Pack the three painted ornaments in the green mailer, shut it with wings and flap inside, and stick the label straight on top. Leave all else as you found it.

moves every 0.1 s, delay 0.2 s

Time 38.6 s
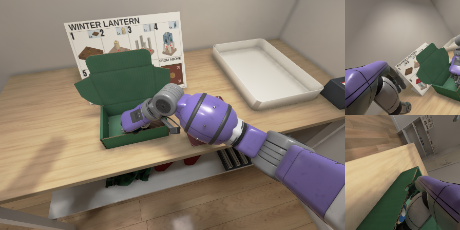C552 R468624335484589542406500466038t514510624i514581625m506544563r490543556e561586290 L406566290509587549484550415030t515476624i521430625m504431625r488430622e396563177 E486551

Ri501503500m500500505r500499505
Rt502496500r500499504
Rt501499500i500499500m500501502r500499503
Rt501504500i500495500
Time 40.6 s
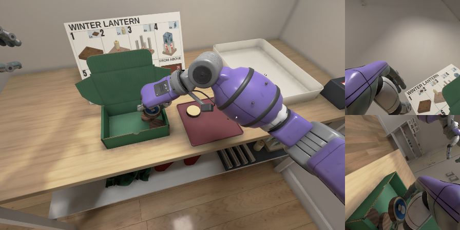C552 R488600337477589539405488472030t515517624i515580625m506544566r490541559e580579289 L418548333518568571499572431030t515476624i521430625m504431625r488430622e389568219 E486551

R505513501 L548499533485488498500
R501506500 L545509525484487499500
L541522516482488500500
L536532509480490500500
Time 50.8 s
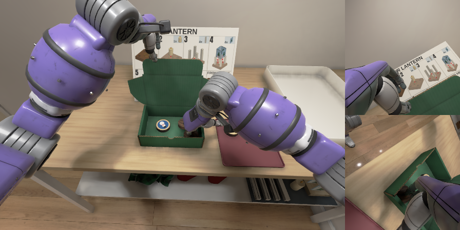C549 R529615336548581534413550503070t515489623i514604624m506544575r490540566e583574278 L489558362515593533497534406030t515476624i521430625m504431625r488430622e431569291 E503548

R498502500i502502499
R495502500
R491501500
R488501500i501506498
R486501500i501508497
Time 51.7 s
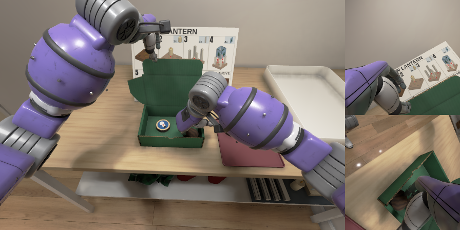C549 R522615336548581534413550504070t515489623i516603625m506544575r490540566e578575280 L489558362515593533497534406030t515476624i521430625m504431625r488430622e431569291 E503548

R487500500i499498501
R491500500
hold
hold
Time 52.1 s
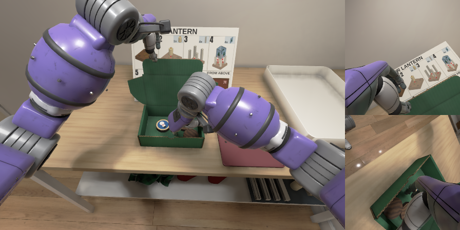C549 R516616336548581534414550503071t515489623i515606624m506544575r490540566e573575282 L489558362515593533497534406030t515476624i521430625m504431625r488430622e431569291 E503548

hold
hold
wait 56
R490499501498500505500
R481499502497501510500
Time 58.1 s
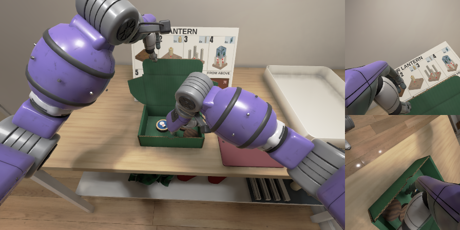C549 R515616336548581534414550504071t515489623i515605624m506544575r490540566e573575282 L489558362515593533497534406030t515476624i521430625m504431625r488430622e431569290 E503548

R479501503497501512500
R481503503498502513500
R486506502498501514500
R492510502498501514500
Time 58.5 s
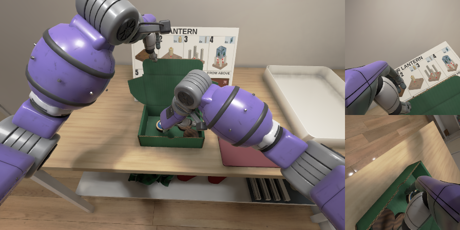C549 R508616337537588530407538503071t515489623i515605624m506544575r490540566e570576282 L489558362515593533497534406030t515476624i521430625m504431625r488430622e431569290 E503548

R496513501497501514500
R498513500498501515500
R500511500499500513500
R501509500500500509500
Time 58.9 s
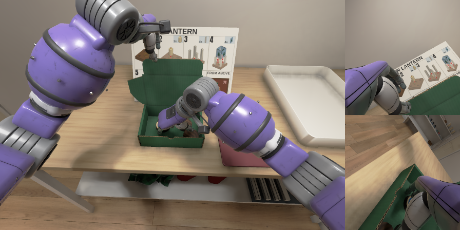C549 R503621337518595526402517504071t515489623i515605624m506544575r490540566e571580278 L489558362515593533497534406030t515476624i521430625m504431625r488430622e431569290 E503548

hold
R500502500500500501500
hold
hold
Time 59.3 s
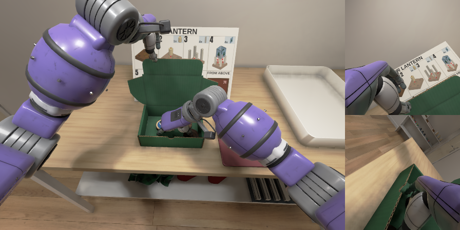C549 R503623337507596526400507504071t515488623i515605624m506544575r490540566e573584274 L489558362515593533497534406030t515476624i521430625m504431625r488430622e431569291 E503548

hold
Rt501501500
hold
hold
hold
Rt502501500
hold
Rt502501500
Rt502503501
Rt502504501
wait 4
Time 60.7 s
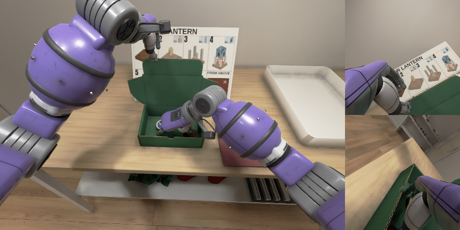C549 R503623337508596526400507504070t515490623i515605624m506544575r490540566e573584274 L489558362515593533497534406030t515476624i521430625m504431625r488430622e431569291 E503548

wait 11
R499502500
R495502500
R490502500
R488502500
R488502499
R487502499
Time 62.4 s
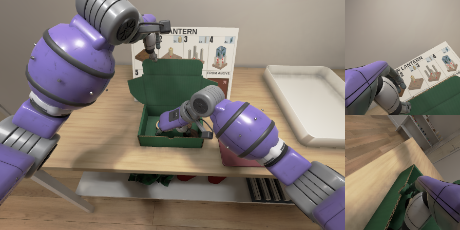C549 R501624337508596526400507504070t515489623i515605624m506544575r490540566e572584275 L489558362515593533497534406030t515476624i521430625m504431625r488430622e431569291 E503548

R488502499
R493502499
R497502500
Rt503503501
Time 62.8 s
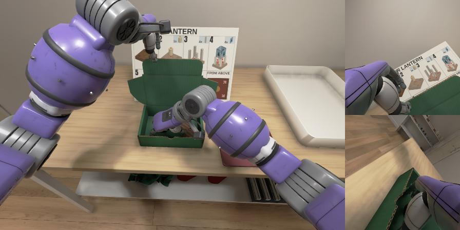C549 R496624337508596526400507504070t515489623i515605624m506544575r490540566e568584276 L489558362515593533497534406030t515476624i521430625m504431625r488430622e431569291 E503548

hold
hold
hold
hold
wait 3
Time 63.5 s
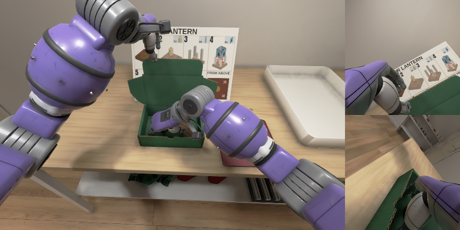C549 R495624337508596526400507504070t515489623i515605624m506544575r490540566e568584276 L489558362515593533497534406030t515476624i521430625m504431625r488430622e431569291 E503548

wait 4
Rt502503500
hold
hold
R500502500
hold
Rt502503501
hold
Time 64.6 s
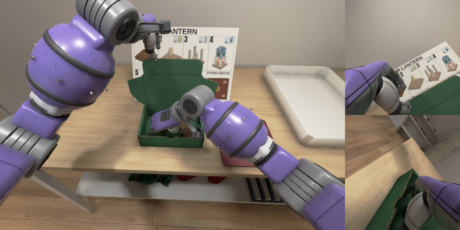C549 R495624337508596526400507504070t515490622i515605624m506544575r490540566e568584276 L489558362515593533497534406030t515476624i521430625m504431625r488430622e431569291 E503548

Rt502504501
Rt502504501
hold
Rt502503501
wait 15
Rt503502500
hold
hold
Rt503503500
Rt502502500
hold
hold
Rt503502501
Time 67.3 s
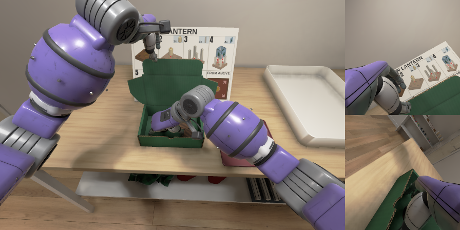C549 R495623337508596526400507504069t516490622i515605624m506544575r490540566e568584276 L489558362515593533497534406030t515476624i521430625m504431625r488430622e431569291 E503548

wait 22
R503497500498502504500
R506492501496505507500
R512491501494509507500e512499496
R516494499492511507500t498498500
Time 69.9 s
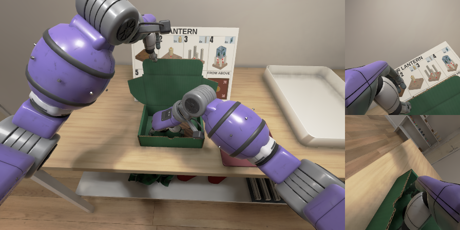C549 R496622337506597523400504506068t517492623i515605624m506544575r490540566e568584276 L489558362515593533497534406030t515476624i521430625m504431625r488430622e431569290 E503548

R519496498492513507500t497497500
R520498497492513507500
R519498497492513507500
R518500498492512506500
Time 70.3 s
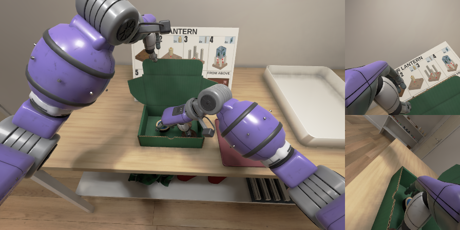C549 R503620336498599512403496523070t516490623i515605624m506544575r490540566e574585273 L489558362515593533497534406030t515476624i521430625m504431625r488430622e431569290 E503548

R511502498495507504500
R505506499498503501500
R502508500499501500500
R501508500
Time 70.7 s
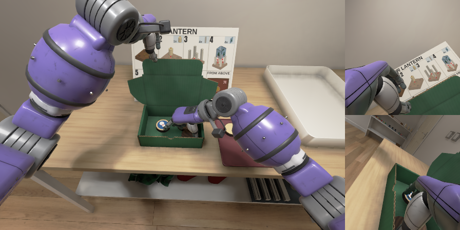C549 R509620335492600504407491537070t515489623i515605624m506544575r490540566e579586268 L489558362515593533497534406030t515476624i521430625m504431625r488430622e431569290 E503548

R500505499
hold
hold
hold
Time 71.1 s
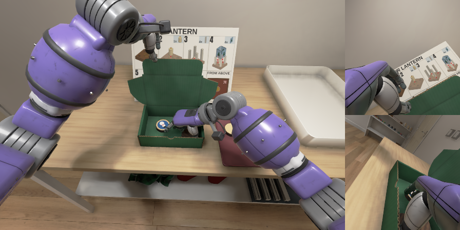C549 R509623334492600503408491537070t515489623i515605624m506544575r490540566e579587267 L489558362515593533497534406030t515476624i521430625m504431625r488430622e431569290 E503548

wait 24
R498500503
R496500505
R494500506
R494500506
R495500506
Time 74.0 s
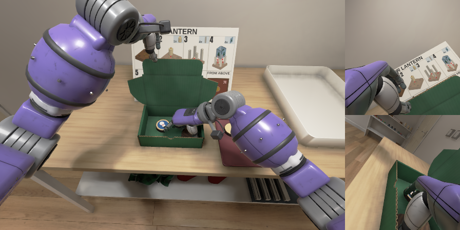C549 R508623335492600503408491537070t515489623i515605624m506544575r490540566e578587268 L489558362515593533497534406030t515476624i521430625m504431625r488430622e431569290 E503548

R495498505
R498493503
R500485500t500507501i500493501
R500475500t500513501i500487501
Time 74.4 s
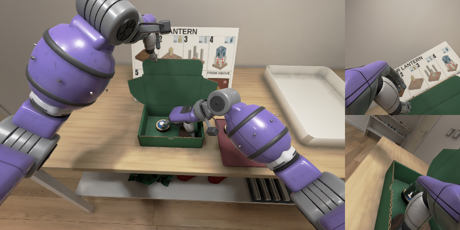C549 R506623338492600503408491537070t515489623i515605624m506544575r490540566e575586270 L489558362515593533497534406030t515476624i521430625m504431625r488430622e431569290 E503548

R501468500501500500500t500515501i500484501
R506470499504498500500t500513500i500487500
R512475498507495500500t500513500i500487500
R519483496511492500500t500514500i500487500
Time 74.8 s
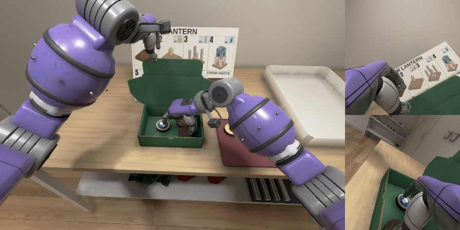C549 R506613338492600504408491537052t515501624i515592625m506544575r490540566e576584273 L489558362515593533497534406030t515476624i521430625m504431625r488430622e431569290 E503548

R525489493514490500500t500508500i500492500
R528493492516490500500t500508499i500493499m500500499r500500499
R528494493516489500500t500499500i500499500m501500500r500499500
R527496493516489499500t500502500i500497500m501500500r500500501
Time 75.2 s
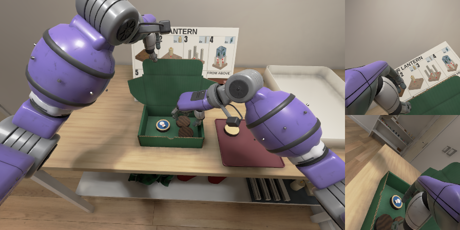C549 R514605337491598519404486525029t515516624i515576625m506544574r490540566e585582269 L489558362515593533497534406030t515476624i521430625m504431625r488430622e431569290 E503548

R523499494513491499500m500500501r500500501
R516506496508494500500t501515498i501486498m500500498r500501498
R508512499504497501500t500501500i500499500m499500500r500500499
R503510500t500506499i500495499m500500499
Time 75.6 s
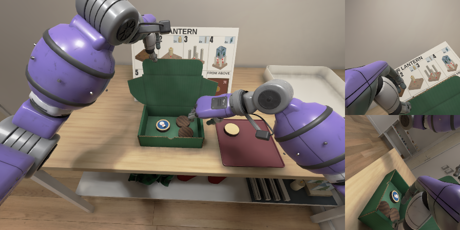C549 R525603335487591540402483506024t515519624i515573625m507544574r490540566e596581259 L489558362515593533497534406030t515476624i521430625m504431625r488430622e431569290 E503548

Rt499495501i499506501m500500501r500500501
Rr500500501
hold
R499501500t500502500i500498500 L500501500t500498500i500503500m500503500r500503500
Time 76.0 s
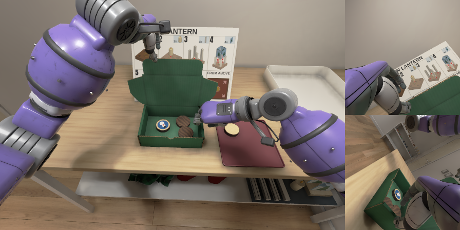C549 R527606334485589543402482503016t516525624i516568624m506544574r490540565e597582256 L489558362515593533497534406030t515476624i521430625m504431625r488430622e431569290 E503548

R499506500t500505500 L501506500t500495500i500505500m500505500r500505500
R500511500t501515497i501488497m500500498r500500498 L501512501t500497500i500502500m500501500
R500513500t500501500i499500500m499500500r499500500 L501514501t501488497i500507498m500503499
R500514500t501509498i501492498m500500499r500500499 L501514501t500499500i500502500m500501500
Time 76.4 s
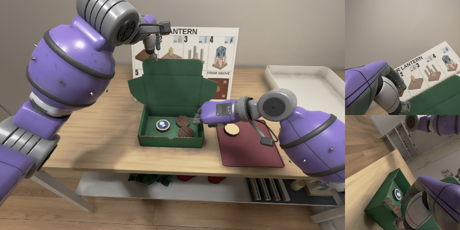C549 R527607334485589542402482503017t515524624i515570625m506543574r490540566e597582256 L489559362515593533497534406025t515474624i521433625m504434625r488433622e431569290 E503548

R500514500t499494501i499504501m500500501r500500501 L501515501t501490498i500506499m500504499
R500512500t500498501i500502501m500500501 L501513501t499504501i500499501m500501500r500502500
R500508500t499500501i499501501 L501508500t499499501i500503500m500504500r500505500
Ri500498501 L500503500i500503501m500504501r500505500
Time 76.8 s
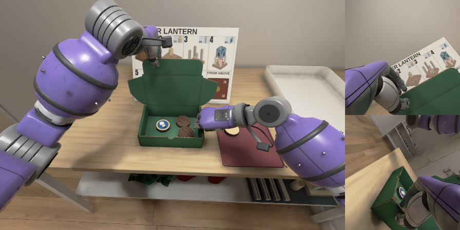C549 R527613334485589542402482503006t516532623i516563624m506543573r490540565e596584255 L490566362515593533497534406015t516467623i521438625m504436625r488435622e431573288 E503548

Rt500505500i500497500 Lt500497500i500504500m500504500r500505500
Rt500504500i500496500 L500500500t500496500i500505500m500505500r500505500
Rt500504500i500495500 Lt500496500i500505500m500505500r500505500
Rt500503500 Lt500496500i500505500m500505500r500505500
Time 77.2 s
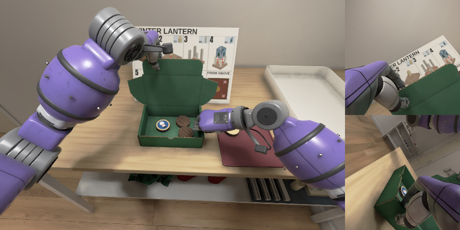C549 R527615334485589542402482503007t515532624i515565625m506543574r490540566e596585254 L490568362515593533497534406010t515466624i521441625m504441625r488440622e430574287 E503548

Rt500503500i501495500 Lt500496500i500505500m500505500r500505500
Rt500499500i501495500 Lt500499499i500502499m500501499r500506500
Ri501495500 Lt501487495i499507497m500503498
Rt500505498i500495498 Lt503476489i499512494m500505497r501504498
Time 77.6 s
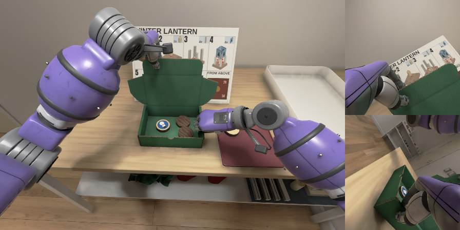C549 R527615334485589542402482503001t515535624i516560625m506543574r490540566e596585254 L490568362515593533497534406001t515463625i521446626m504446626r487446622e430574287 E503548

Rt502518494i503484493m500500498r500500498 Lt504470485i499515492m501507496r501506497
Rt503528488i504475487m500500497r500500497 Lt504471486
Rt504530487i505473486m500500497r500500497 Lt503472487i498516493r501505497
Rm500500497r500500497 L500500499501500500500r501506497
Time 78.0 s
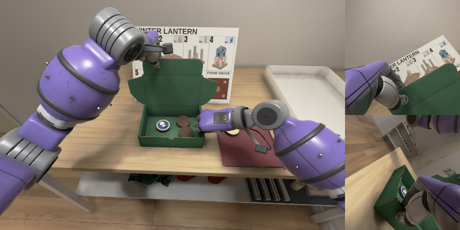C549 R527615334485589542402482503000t515536624i516556625m506543574r490540566e596585254 L490568362515593533496534406000t515461623i522448625m504448624r487448622e431574287 E503548

Rt503528487m500500497r500500497 L500501495508500499500
Rm500500497r500500497 L499503490515499499500r501505498
Rm500500497r500501497 L499504488519499499500e484519477
L500506489521500499500
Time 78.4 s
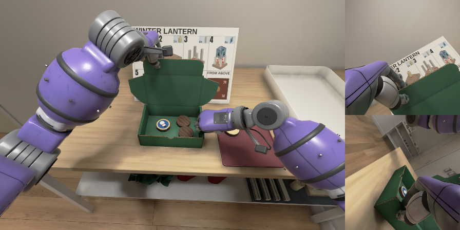C549 R527615334485589542402482503000t515538624i517556625m506544570r490540561e596585254 L490568362515591538497539408000t517461624i526449625m505448624r487448622e429576285 E503548

Ri505472485m500500497r500501497 L500508491523500499500
L500509492524500499500i493516492r501507497
Rm500500497r500501498 L500511494523500499500
L500513497523500500500
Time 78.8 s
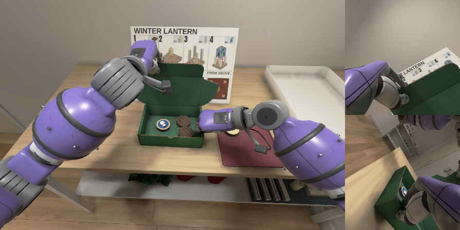C549 R527615334485589542402482503000t515538624i517556625m506544566r490541558e596585254 L490569358516575564498565424000t517461624i527449625m505448624r488448622e424584274 E503548

L499515499523499500500e506522467
Rt504527487m500501499r500501499 L499516501522499499500t503474487i500517492m500508496r502509496
L499517502521500499500
L499518502519500499500e519517477
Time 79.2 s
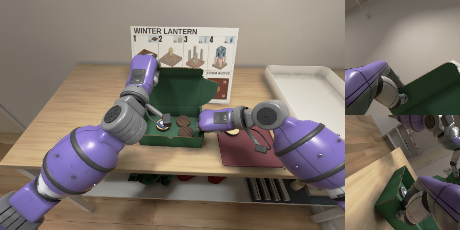C549 R527615335485589543402482503000t515538624i517556625m506544564r490542556e596585254 L490571357517549586498587451000t516459623i519447625m505447625r487447623e424594261 E503548

L499519503517499499500t502476488i497518491m500509496r501509495e512509489
L500517504515499499500e504501501
Ri505473486 L500515504512500499500e500497508
L500513504509500499500t502475488i500516493e499496509
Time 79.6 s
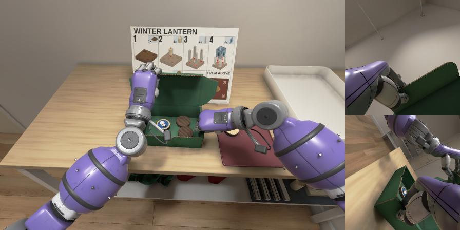C549 R527615335485589543402482503000t515538623i517556625m506545563r490543555e596585255 L490575357517522596499598478000t517459623i522447625m505447625r488447623e430600252 E503548

L499512504507500499500e501497508
L499511504505500499500
L499508503502500499500
hold
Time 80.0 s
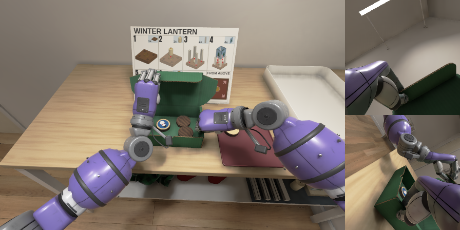C549 R527615335485589543402482503000t515538623i516556625m506545563r490543555e596585254 L490578358517506598499600495000t515460623i517448625m505447624r487448622e430599255 E503548

hold
hold
L499500501495500500500t501486495i502508497m500504498r501504498
L499496499490500500500t499500500i499500500m500501500r500501500
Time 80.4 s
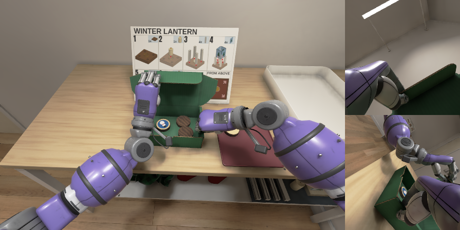C549 R527615335485589542402482503000t515538623i516556625m506545563r490543555e596585254 L490579358517503598499600497000t515460623i517448625m505447624r487448622e430599256 E503548

L498493498488500499500t500501500i499499500m500499500r500499500
L499492498488499499500t500501500i499498500m500498500r500498500
L499492498488499500500t500501500i500498500m500498500r500498500
Rt503521491i504478490 L499492497489500500500t500502500i500498500m500497500r500497500
